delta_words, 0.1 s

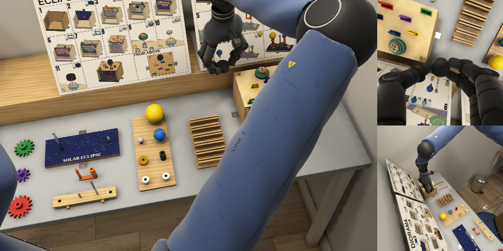R 44 908 878, 1 100 0, -92 1 -38, 30, tips 0 -28 176, 15 25 177, -15 25 178. Base. Camera 1096, -5 81 58, 100 6 0

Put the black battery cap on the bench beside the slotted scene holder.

R left 37 down 11 near 7 cw 9 close 15t500510497i500493498m500493498 B500500500
